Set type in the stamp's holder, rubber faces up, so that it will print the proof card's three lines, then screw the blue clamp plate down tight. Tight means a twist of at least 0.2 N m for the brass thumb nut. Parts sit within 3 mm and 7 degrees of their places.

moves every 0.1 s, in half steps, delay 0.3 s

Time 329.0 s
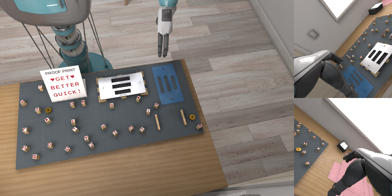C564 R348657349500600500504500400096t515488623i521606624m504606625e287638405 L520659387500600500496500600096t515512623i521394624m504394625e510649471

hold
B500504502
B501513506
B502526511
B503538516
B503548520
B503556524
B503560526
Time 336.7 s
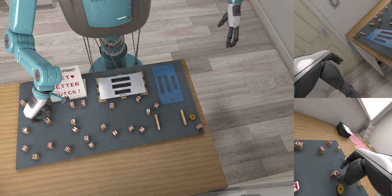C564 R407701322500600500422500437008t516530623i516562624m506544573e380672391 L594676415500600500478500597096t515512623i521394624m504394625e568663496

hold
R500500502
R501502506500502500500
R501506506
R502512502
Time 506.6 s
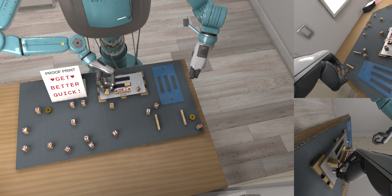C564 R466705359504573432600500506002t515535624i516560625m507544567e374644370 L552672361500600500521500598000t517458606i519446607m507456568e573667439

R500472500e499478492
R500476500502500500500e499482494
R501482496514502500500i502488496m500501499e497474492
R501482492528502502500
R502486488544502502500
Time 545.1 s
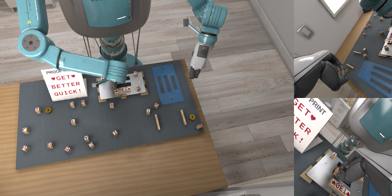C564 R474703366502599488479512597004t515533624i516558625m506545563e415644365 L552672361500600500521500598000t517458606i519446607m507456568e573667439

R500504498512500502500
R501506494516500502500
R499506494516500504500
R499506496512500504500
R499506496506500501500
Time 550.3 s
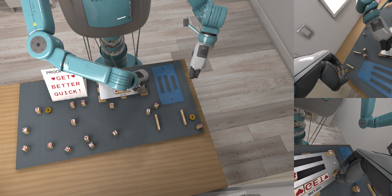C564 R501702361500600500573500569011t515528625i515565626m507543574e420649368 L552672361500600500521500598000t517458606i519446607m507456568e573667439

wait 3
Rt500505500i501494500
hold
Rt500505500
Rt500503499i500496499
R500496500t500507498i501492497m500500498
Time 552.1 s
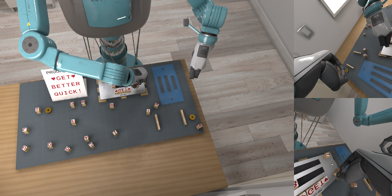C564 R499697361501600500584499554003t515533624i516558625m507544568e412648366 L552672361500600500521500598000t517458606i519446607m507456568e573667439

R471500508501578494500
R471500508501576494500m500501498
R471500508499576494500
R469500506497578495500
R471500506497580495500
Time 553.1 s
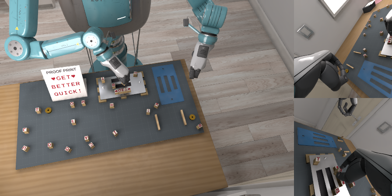C564 R483697364508599493569490428003t515533624i516558625m507545563e390666380 L552672361500600500521500598000t517458606i519446607m507456568e573667439

R489522505498532502500
R495524503498516502500
R498520500500506502500
R500512500
hold
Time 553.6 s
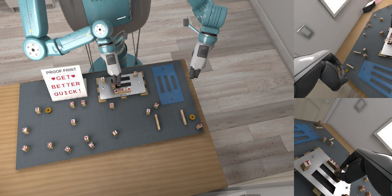C564 R477699366504599487524486404003t515533624i516558625m507545563e399676389 L552672361500600500521500598000t517458606i519446607m507456568e573667439

hold
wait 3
R498502500500502500500
R496506497500506498500e498498498
R494508497500508498500
R494506499500506498500
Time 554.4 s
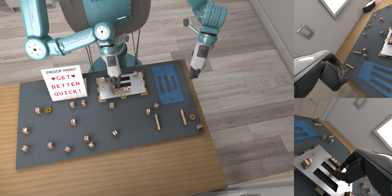C564 R477702366503599487521486403003t515533624i516558625m507545563e399677390 L552672361500600500521500598000t517458606i519446607m507456568e573667439

R496506501
R498504502504500501500
R498504502508500503500
R500504498512500504500t502512496
R501506496516500502500
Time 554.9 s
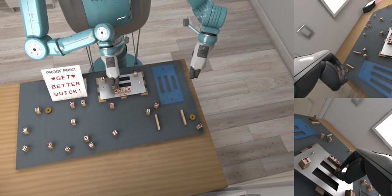C564 R476704365504599487517486402003t515533624i516558625m507545563e398677390 L552672361500600500521500598000t517458606i519446607m507456568e573667439

R499506494516500502500
R499508496512500502500
R501506496506500501500
R500506498504500501500
hold
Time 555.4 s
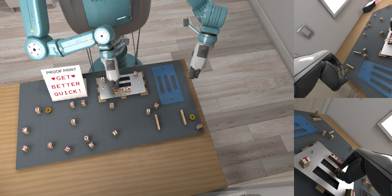C564 R475705365501600497517497401003t516534624i516558625m507545563e399676390 L552672361500600500521500598000t517458606i519446607m507456568e573667439

hold
Rt501510497i501490496
Rt501504499i501496499
Rt500499500i500501500
Rt500499500i500501500
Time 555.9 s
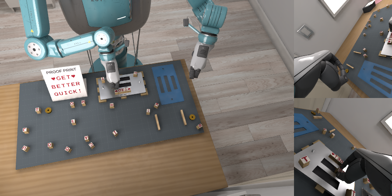C564 R475706365501600501517501401003t516534624i516558625m507545563e399676390 L552672361500600500521500598000t517458606i519446607m507456568e573667439

Rt500498500i500502500
Rt500498500i500502500
Rt500497500i500503500
Rt500498500
Rt500500499i499504500
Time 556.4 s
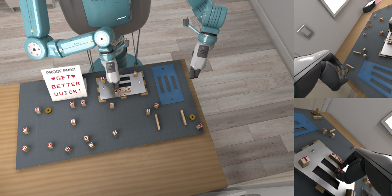C564 R475706365501600501517501401006t516531624i516560625m507545563e399676390 L552672361500600500521500598000t517458606i519446607m507456568e573667439

Rt500501500
R498500498
Ri499504501
R500500498
hold
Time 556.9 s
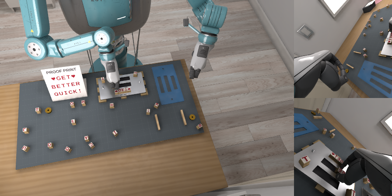C564 R475706365501600501517501401008t516530624i516561625m507545563e399676390 L552672361500600500521500598000t517458606i519446607m507456568e573667439

R500498498i500504501
R500494498
R500488498
R498478502
R493468503
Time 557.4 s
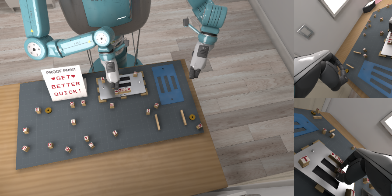C564 R475706365501600501517501401009t516530624i516563625m507545563e399676390 L552672361500600500521500598000t517458606i519446607m507456568e573667439

R478472509500496500500m500499502
R461482517500494502500t500499500i500499500m500499506
R448490523500492502500m500500507e445494502
R442494524500492500500m500500503e436492507
R450500521500494500500m499500505e444494510
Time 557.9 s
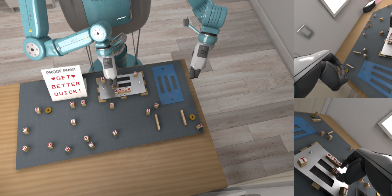C564 R472700366501600501519500402010t516530624i516566626m507544564e399675388 L552672361500600500521500598000t517458606i519446607m507456568e573667439

R467500516500496500500m499499504
R485500508
Rm500500502
R498500500m500501502
hold
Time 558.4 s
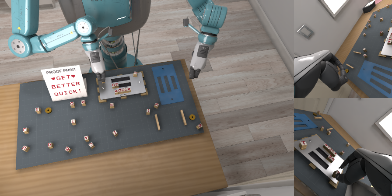C564 R460698371501600500524500403010t516529624i516565626m506543572e385674390 L552672361500600500521500598000t517458606i519446607m507456568e573667439

Rm500500501
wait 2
R500500498
hold
R499500496500502500500
hold
R498500498
hold
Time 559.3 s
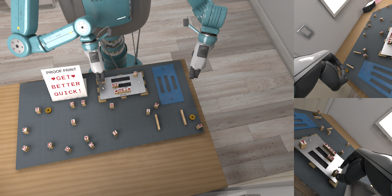C564 R460698371501600500524500403010t516529624i516565626m506543574e384674390 L552672361500600500521500598000t517458606i519446607m507456568e573667439

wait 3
R502500502
R502500502500502500500
R501500504
R501500504500502500500
hold
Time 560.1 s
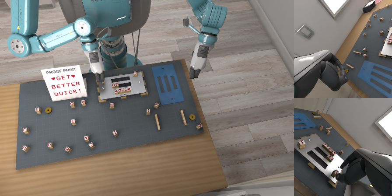C564 R460698370500600500523500403010t516529624i516565626m506543574e384674390 L552672361500600500521500598000t517458606i519446607m507456568e573667439

hold
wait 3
R500506498
R499512496500498500500
R498518498
R498520498
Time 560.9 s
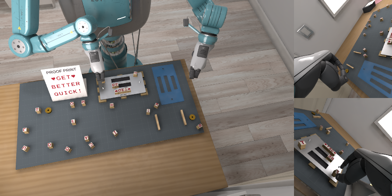C564 R460698371501600500522500402010t516529624i516565626m506543574e385674391 L552672361500600500521500598000t517458606i519446607m507456568e573667439

R500516500
R500510500
R500506500
hold
hold
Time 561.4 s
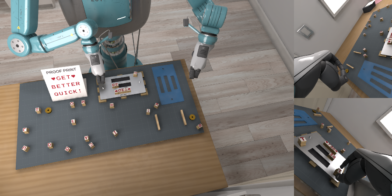C564 R460703371500600500523500403010t516529624i516565626m506543574e383675392 L552672361500600500521500598000t517458606i519446607m507456568e573667439

hold
Rt500504500i500494499
hold
Ri500495500
Rt499503500
Rt500503499i500497499
Rt500508498i501492497m500500497
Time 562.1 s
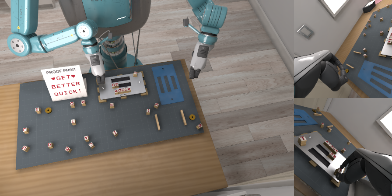C564 R460703370500600500523500403005t516532624i516561625m506543574e383675392 L552672361500600500521500598000t517458606i519446607m507456568e573667439

Rt501511496i502488495
Ri502489496m500500497
R500498500t501512496i502489496m500500497
R500492500m500500497
R502482500m500500497
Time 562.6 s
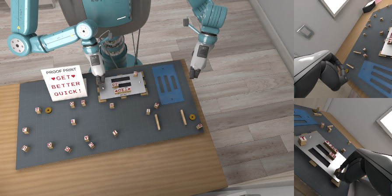C564 R460703370500600500523500403003t515533624i516559625m506544572e383675392 L552672361500600500521500598000t517458606i519446607m507456568e573667439

R502474500m500500497
R519472497496500499500
R546478490490500499500m500500497
R573490486486500498500e571504482
R589500485482502495500t502512497m500500497e581502485
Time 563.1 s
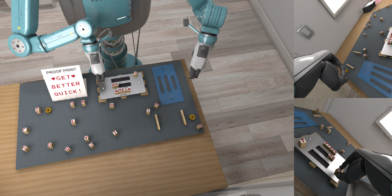C564 R460700371501600500523500403003t515533624i516558625m506544568e384675391 L552672361500600500521500598000t517458606i519446607m507456568e573667439

R579508487484502496500
R550514493490500497500
R521518497m500501498
R506518499
R500516500
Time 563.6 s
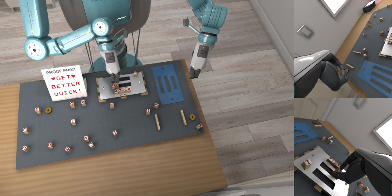C564 R477698367503599488521488403003t516533624i516558625m506544564e401675388 L552672361500600500521500598000t517458606i519446607m507456568e573667439

R498512500
R500506500498500500500
hold
hold
hold
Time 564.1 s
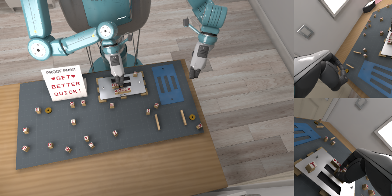C564 R480702367503599487522487403003t516534624i516558625m506545562e402676389 L552672361500600500521500598000t517458606i519446607m507456568e573667439

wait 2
R498500500504502501500
R496502497508504501500
R494506497506504501500
R496508499504502501500
R496506499
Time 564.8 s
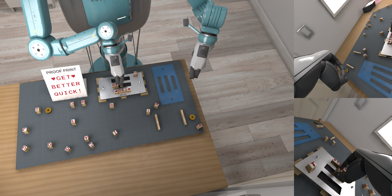C564 R480702367503599488521488403003t516534624i516558625m506545562e402677390 L552672361500600500521500598000t517458606i519446607m507456568e573667439

R498502502502500500500
R498502502508500501500
R500504498514500504500
R501508494516500504500
R499508494514500502500
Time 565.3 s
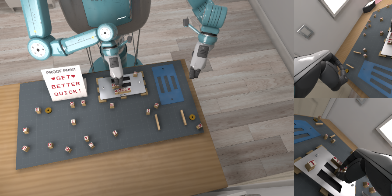C564 R479704367503600491520491402003t516534624i516558625m506545562e402677390 L552672361500600500521500598000t517458606i519446607m507456568e573667439

R499508496510500501500
R499508496506500501500
R498506498504500501500
hold
hold
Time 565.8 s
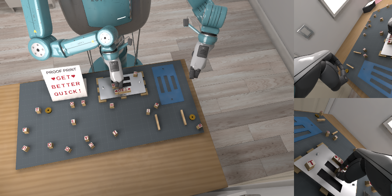C564 R479705366500600503520503402003t516534624i516559625m506545562e403677390 L552672361500600500521500598000t517458606i519446607m507456568e573667439

R500500500
hold
Rt501509497i501492497
Rt500503499i500497499
Rt500499500i500501500
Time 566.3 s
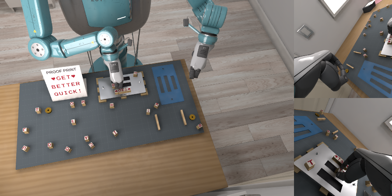C564 R479706366500600504520504402003t516534624i516559625m506545562e403677390 L552672361500600500521500598000t517458606i519446607m507456568e573667439

Rt500499500i500501500
Rt500498500i500502500
Rt500498500i500502500
Rt500498500i500502500
Ri500502500
Ri500502500
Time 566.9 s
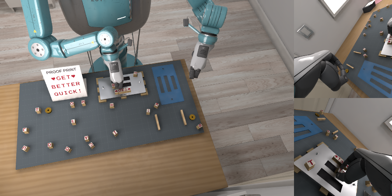C564 R479706366500600504520504402007t516531624i516561625m506545562e403677390 L552672361500600500521500598000t517458606i519446607m507456568e573667439

Ri500502500
hold
Ri499503501
R500500500
R500498500
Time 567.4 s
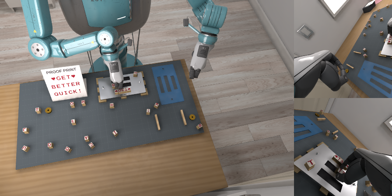C564 R479706366500600504520504402008t516530624i516562624m506545562e403677390 L552672361500600500521500598000t517458606i519446607m507456568e573667439

R500496498
R500492498i500502500
R500488500
R502478502500496500500i501500500m500500501e504490486
R505470505500488500500t500499500i500499500m500500502
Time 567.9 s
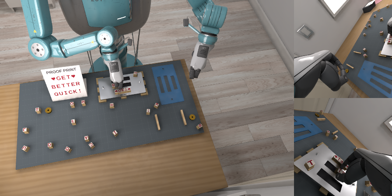C564 R479705366500600504520504402009t516530624i515563625m506545562e403676389 L552672361500600500521500598000t517458606i519446607m507456568e573667439

R516476512500468500500m500498507
R525486520498446500500i499500500m500498506
R534492529498428500500m500499508
R540496534498418500500
R542498534498412498500m500501504e483468467
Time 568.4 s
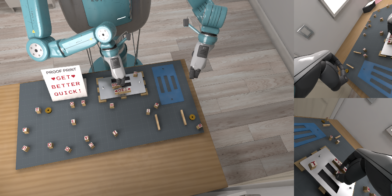C564 R481700367499600503535503406009t515529624i516564625m506543567e403674386 L552672361500600500521500598000t517458606i519446607m507456568e573667439

R542498534500412498500
R538498532500414498500m500501502
R536498529501420496500
R529498522501440496500
R520498515500462498500
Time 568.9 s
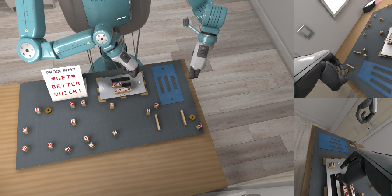C564 R491699376498600500590502456010t515529624i515564625m507543573e399667379 L552672361500600500521500598000t517458606i519446607m507456568e573667439

R509500507502480498500
R504500503
hold
hold
hold
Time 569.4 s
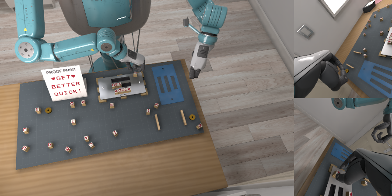C564 R497698380500600500600500495010t515529624i515564625m507544574e401662374 L552672361500600500521500598000t517458606i519446607m507456568e573667439

R501502496
R499504492500498500500
R499508494
R501512496
R500518500
R500520500
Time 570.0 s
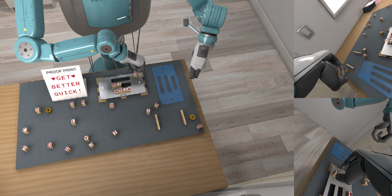C564 R497699379501600500600499495010t515529624i515564625m507544574e401662374 L552672361500600500521500598000t517458606i519446607m507456568e573667439

R500516500
R500510500
R500506500
hold
hold
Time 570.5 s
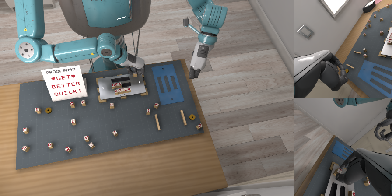C564 R497703379501600500600499495010t515529624i515564625m507544574e401663375 L552672361500600500521500598000t517458606i519446607m507456568e573667439

hold
Rt500504500i501496500
hold
Ri500496500
hold
Rt500504499i500496499m500500499
Rt500509497i501491497m500500497
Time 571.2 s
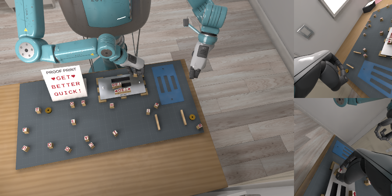C564 R497703379501600500600499495006t516532624i516562625m507544574e401664376 L552672361500600500521500598000t517458606i519446607m507456568e573667439

Rt501512496i502488496
Ri502489496m500500497
R500496500i502489496m500500497
R500492500m500500497
R500484500m500500497
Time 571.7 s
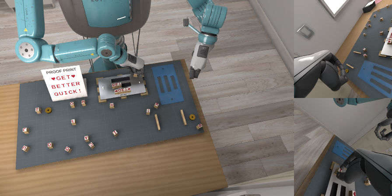C564 R497703379501600500600499495003t515534624i516559625m507544572e401664375 L552672361500600500521500598000t517458606i519446607m507456568e573667439

R500474500t501511497m500500497
R496472497500510500500
R491478493498528498500m500500497
R484488486499546496500
R476496482499564494500m500500497
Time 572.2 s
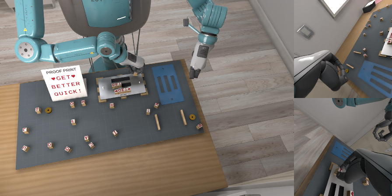C564 R497700379501600500600499495003t515534624i516559625m507544568e401662375 L552672361500600500521500598000t517458606i519446607m507456568e573667439

R473500478497574492500
R471500476495580491500
R471500476493580493500
R473500476491580495500e527532536
R475502478490576497500e536528533
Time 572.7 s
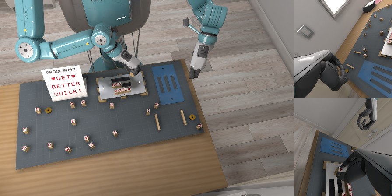C564 R492697375505600498588495452003t515534624i516559625m507544564e398668380 L552672361500600500521500598000t517458606i519446607m507456568e573667439

R477506480492570497500e540524532
R482514485494554499500e531520527
R489522492496534499500e518512519
R494524497498516502500
R498518500
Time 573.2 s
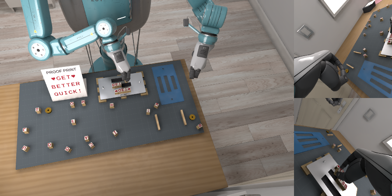C564 R485697369506599489537487408003t515534624i516559625m507544563e404677390 L552672361500600500521500598000t517458606i519446607m507456568e573667439

R500512500
hold
hold
hold
hold
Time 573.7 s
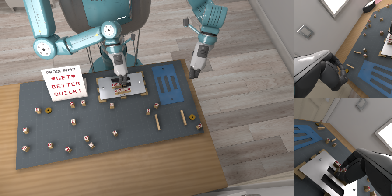C564 R483702367503599486521486403003t515534624i516559625m507544563e406679393 L552672361500600500521500598000t517458606i519446607m507456568e573667439

hold
R500502500500502498500
R498504498500504498500
R496506497
R496506499502502500500
R496506501
R498504502504500501500
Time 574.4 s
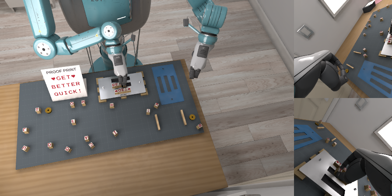C564 R483703367504599486520486403003t515534624i516559625m507544563e406679393 L552672361500600500521500598000t517458606i519446607m507456568e573667439

R498504500508500501500
R498504498514500502500
R501506496516500504500
R501508494514500504500
R499508494510500501500
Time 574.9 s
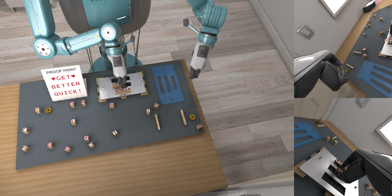C564 R482704367503600491519490402003t515534624i516559625m507544563e405679394 L552672361500600500521500598000t517458606i519446607m507456568e573667439

R499506496506500501500
R498504498
hold
hold
Rt501506498i501495498
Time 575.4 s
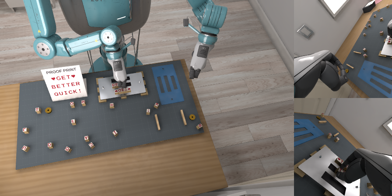C564 R482706366501600500520500402003t515534624i516559625m507544563e406679393 L552672361500600500521500598000t517458606i519446607m507456568e573667439

Rt500501500i500500501
Rt500499500i500501500
Rt500498500i500501500
Rt500498500i500502499
hold
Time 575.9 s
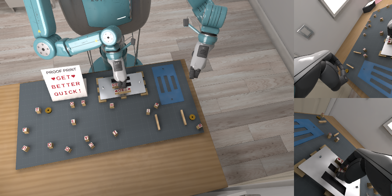C564 R482706366501600500520500402004t515534624i516561625m507544563e406679393 L552672361500600500521500598000t517458606i519446607m507456568e573667439

Rt500499500
hold
hold
Ri499502501
hold
